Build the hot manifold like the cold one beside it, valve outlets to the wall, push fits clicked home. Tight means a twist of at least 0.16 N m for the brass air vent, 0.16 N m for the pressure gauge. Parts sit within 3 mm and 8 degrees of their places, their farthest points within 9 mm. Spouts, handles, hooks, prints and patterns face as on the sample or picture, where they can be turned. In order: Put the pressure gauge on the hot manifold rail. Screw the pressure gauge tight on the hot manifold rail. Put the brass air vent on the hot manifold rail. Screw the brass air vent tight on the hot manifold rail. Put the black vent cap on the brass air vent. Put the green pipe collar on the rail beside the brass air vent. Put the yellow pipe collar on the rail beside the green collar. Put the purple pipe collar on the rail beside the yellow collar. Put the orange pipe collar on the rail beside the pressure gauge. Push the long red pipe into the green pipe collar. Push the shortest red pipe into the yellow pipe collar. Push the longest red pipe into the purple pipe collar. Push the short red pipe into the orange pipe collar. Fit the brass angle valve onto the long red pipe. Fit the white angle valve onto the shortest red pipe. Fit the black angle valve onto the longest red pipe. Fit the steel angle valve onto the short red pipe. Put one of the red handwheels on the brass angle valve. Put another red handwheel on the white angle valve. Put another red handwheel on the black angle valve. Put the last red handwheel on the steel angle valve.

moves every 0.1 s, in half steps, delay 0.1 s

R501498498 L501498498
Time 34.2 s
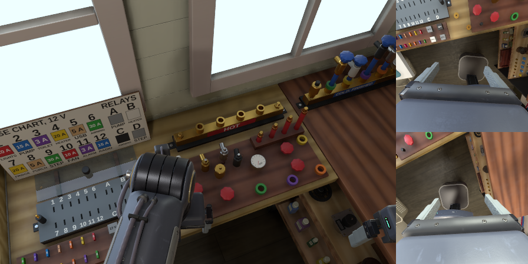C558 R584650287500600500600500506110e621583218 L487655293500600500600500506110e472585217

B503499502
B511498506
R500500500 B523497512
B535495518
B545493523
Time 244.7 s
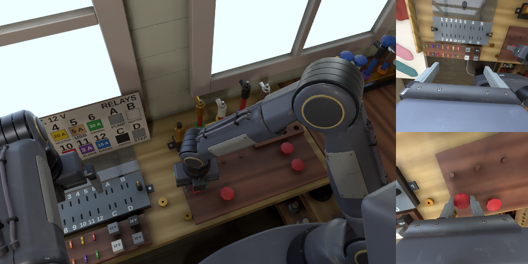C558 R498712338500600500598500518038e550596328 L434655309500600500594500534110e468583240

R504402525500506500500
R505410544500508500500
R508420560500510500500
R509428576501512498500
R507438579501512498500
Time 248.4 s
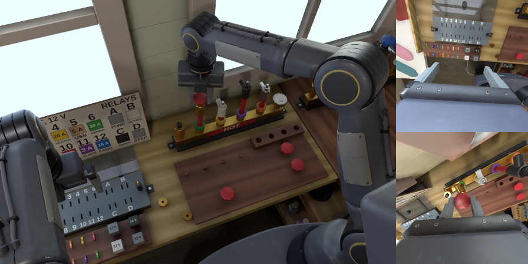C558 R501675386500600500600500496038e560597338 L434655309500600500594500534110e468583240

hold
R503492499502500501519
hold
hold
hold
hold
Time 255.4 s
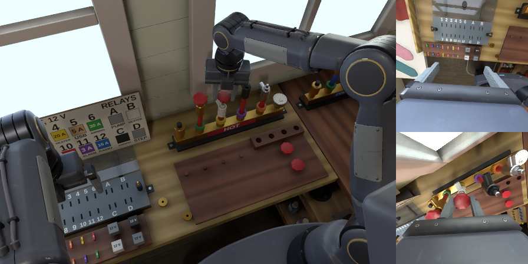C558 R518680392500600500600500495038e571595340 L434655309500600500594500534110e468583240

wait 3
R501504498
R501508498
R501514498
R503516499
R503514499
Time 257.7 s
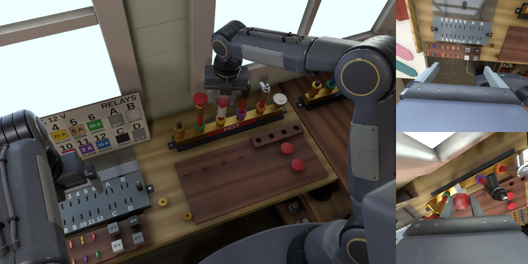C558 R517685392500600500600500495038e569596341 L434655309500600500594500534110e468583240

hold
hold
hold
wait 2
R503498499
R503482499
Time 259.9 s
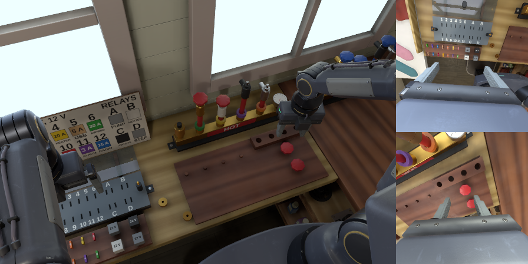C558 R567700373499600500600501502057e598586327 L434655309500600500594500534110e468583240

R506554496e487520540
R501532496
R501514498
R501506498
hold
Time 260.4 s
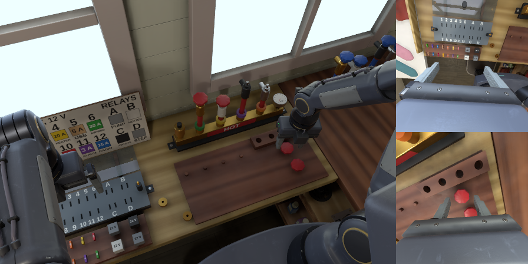C558 R569713372500600500600500502057e595590336 L434655309500600500594500534110e468583240

hold
hold
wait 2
R502512501
R502524501
R500528500
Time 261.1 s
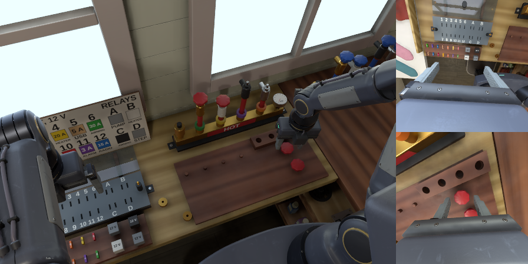C558 R569716372500600500600500502057e595591337 L434655309500600500594500534110e468583240

R501522498501500498500
R503512499
R501504498500500500500
R501498498
hold
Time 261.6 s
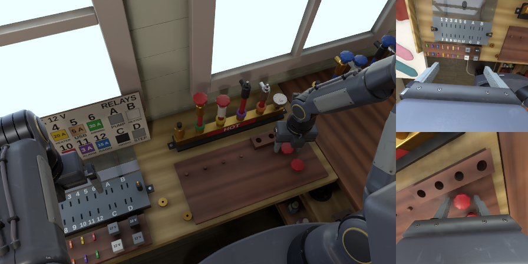C558 R569720372500600500600500502057e592593340 L434655309500600500594500534110e468583240

R501498498500500500471
hold
hold
hold
hold
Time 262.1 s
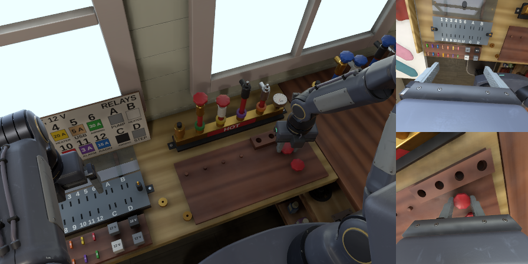C558 R569719372500600500600500502039e592593340 L434655309500600500594500534110e468583240

hold
R503496499
R503482499
R501464498
R498438499
R497414501
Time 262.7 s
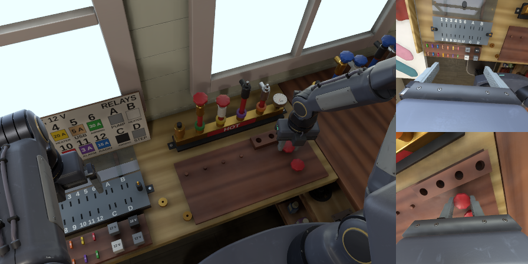C558 R569716372500600500600500502038e594591337 L434655309500600500594500534110e468583240

R486402510
R473404520500502500500
R462410529500504500500
R451414535500504500500
R446422538500504500500
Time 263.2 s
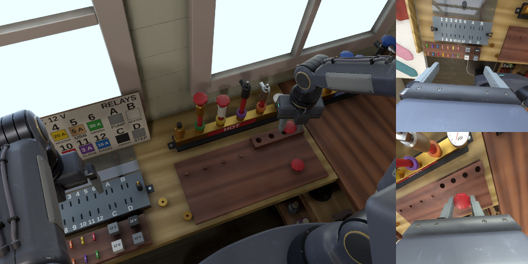C558 R564692376500600500600500501038e599585325 L434655309500600500594500534110e468583240

R443424541500504500500
R442426543500504500500
R442430543
R439432544500502500500
R439438546500504500500
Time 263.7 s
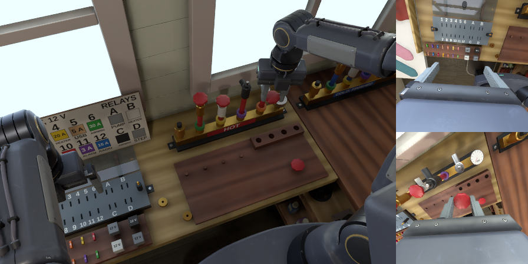C558 R548671387500600500600500497038e592586328 L434655309500600500594500534110e468583240

R442458543
R451480535
R468502523
R488514509
R499512502
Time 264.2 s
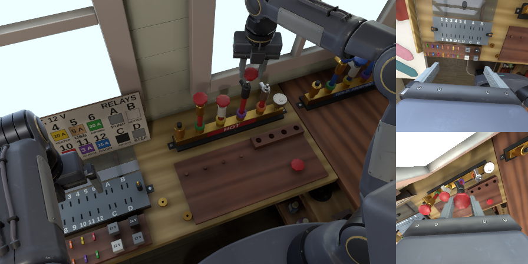C558 R534663397501600499600499496038e581591336 L434655309500600500594500534110e468583240

R503506499
hold
hold
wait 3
R503504499
R503510499
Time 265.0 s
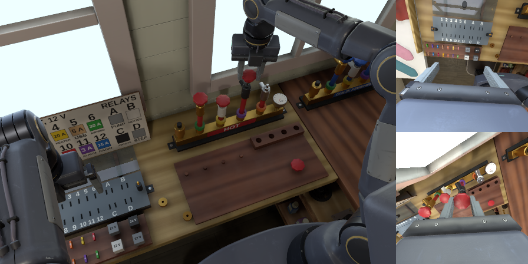C558 R534665398500600500600500496038e581591337 L434655309500600500594500534110e468583240

R503514499
R503514499
R503514499
R501512498
R501516498
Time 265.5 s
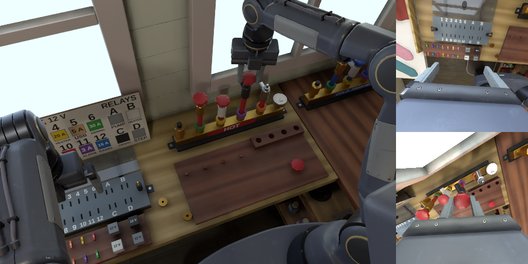C558 R534668398500600500600500496038e581592338 L434655309500600500594500534110e468583240

R501522496
R503528497498500499500
R503534497496500499500
R503528497
R503518497498500499500
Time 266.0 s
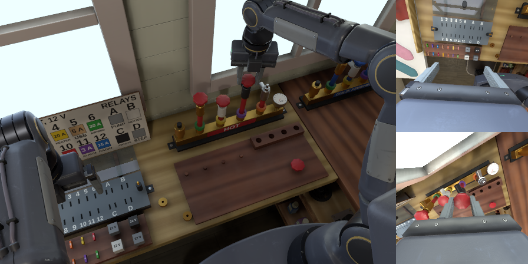C558 R534670398500600500600500495038e580592338 L434655309500600500594500534110e468582240

R503506499
R503496499500500500500
R503494499
hold
hold
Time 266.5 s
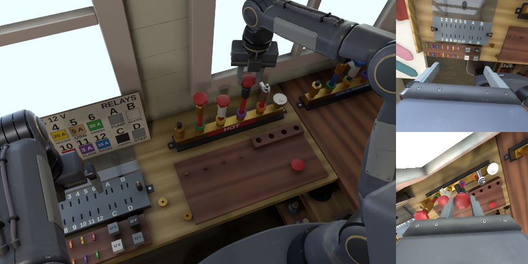C558 R534670398500600500600500495038e581592338 L434655309500600500594500534110e468583240

hold
R501494498502500501519
hold
hold
hold
hold
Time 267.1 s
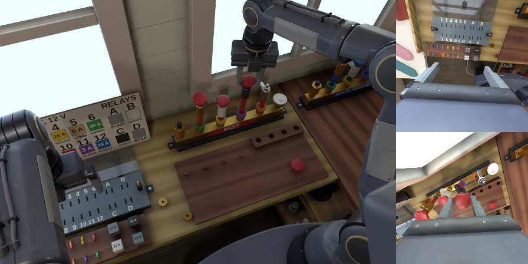C558 R534669398500600500600500495049e581591338 L434655309500600500594500534110e468583240

hold
R503498499
R503482499
R504464495
R517452483
R533452467500498500500
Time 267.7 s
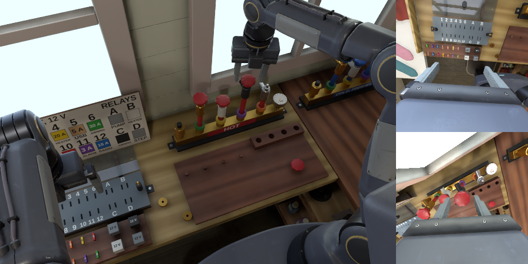C558 R534665398500600500600500495057e581591337 L434655309500600500594500534110e468583240

R553484447500496500500
R567522433500494500500
R570544430498494499500
R570550432498494499500
R568552431500494500500
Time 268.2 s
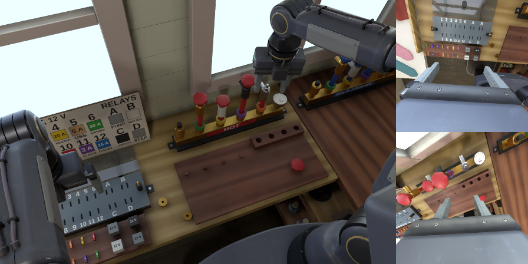C558 R548665384500600500600500499057e594585325 L434655309500600500594500534110e468583240

R568554431500492500500
R567558433500494500500
R564564436498494499500
R555574443498494499500
R545582453500494500500
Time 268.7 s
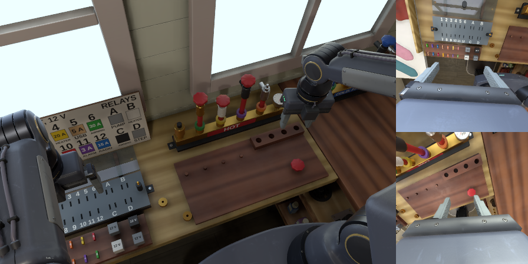C558 R566681367500600500600500505057e606582313 L434655309500600500594500534110e468583240

R537590462500494500500
R527594472
R517590483500498500500
R510578489
R504554495
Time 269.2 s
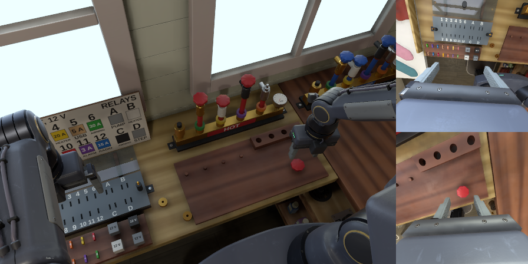C558 R574705358500600500600500510057e603584320 L434655309500600500594500534110e468583240

R501532496
R503516499
R503506499
hold
hold
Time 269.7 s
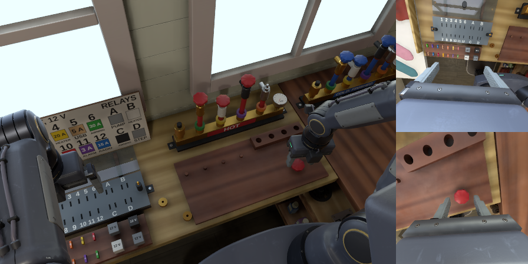C558 R575714357500600500600500510057e599587328 L434655309500600500594500534110e468583240

R500498500
hold
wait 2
R501512498
R500524500
R500526500
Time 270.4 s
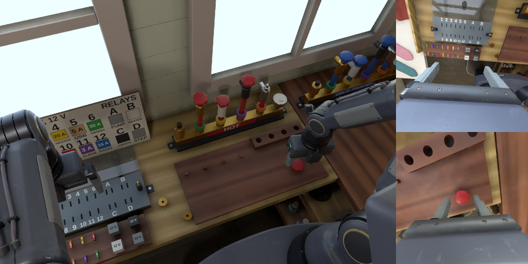C558 R575715358500600500600500510057e598587329 L434655309500600500594500534110e468583240

R502522501
R503512499
hold
hold
R501500498
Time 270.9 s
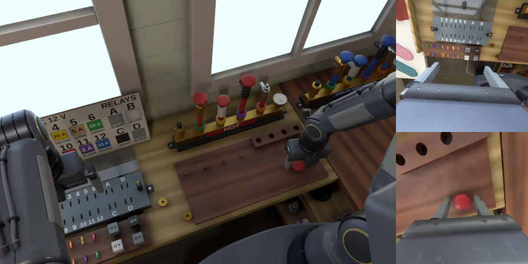C558 R575719358500600500600500510057e596589334 L434655309500600500594500534110e468583240

R501500498500500500471
hold
hold
hold
hold
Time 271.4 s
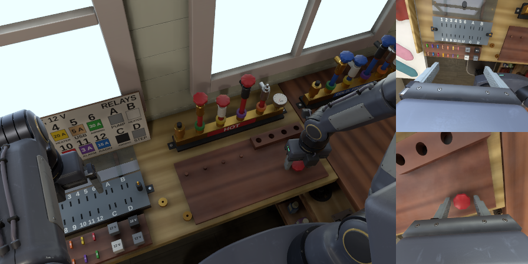C558 R575720358500600500600500510050e596589334 L434655309500600500594500534110e468583240

hold
R501496498
R501480498
R500460500
R497430508
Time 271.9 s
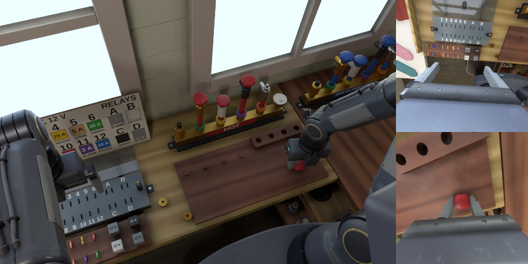C558 R575718358500600500600500510038e597589332 L434655309500600500594500534110e468583240

R491408518500502500500
R480406537500504500500
R468414559500506500500
R461426573498508499500
R458434580500508500500
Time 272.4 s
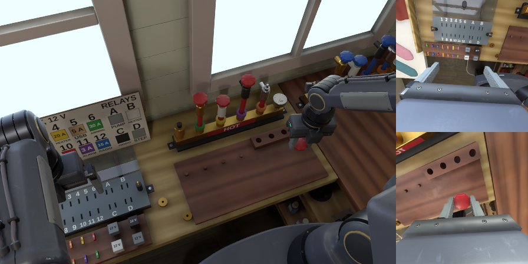C558 R571697366500600500600500507038e603584319 L434655309500600500594500534110e468583240

R458440580500508500500
R457438582502508501500
R457442582502508501500
R457446584500508500500
R460456579500506500500
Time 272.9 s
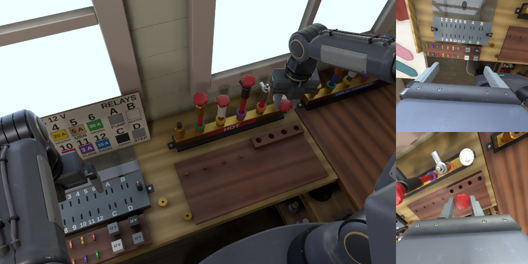C558 R559680388500600500600500499038e596586328 L434655309500600500594500534110e468583240

R465470568502506501500
R477490545
R489504526
R497508509
R499504502
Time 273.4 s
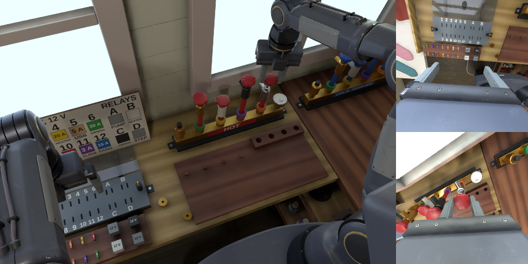C558 R551674403500600500600500495038e587592338 L434655309500600500594500534110e468583240

hold
hold
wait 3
R502504501
R502510501
R500514500
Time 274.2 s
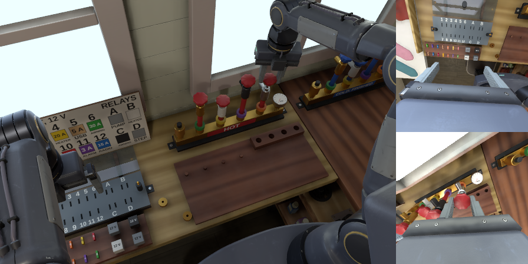C558 R550675404500600500600500495038e587592339 L434655309500600500594500534110e468583240

R501514498
R501514498
R503514499
R501518498498500499500
R501522496
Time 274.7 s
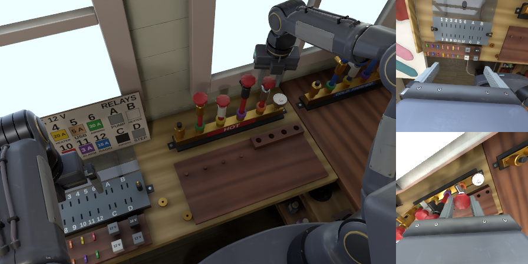C558 R550679404500600500600500495038e587593340 L434655309500600500594500534110e468583240

R501528496498500499500
R501532496496500499500
R503526497
R503518497498500499500
R503508497500500500500
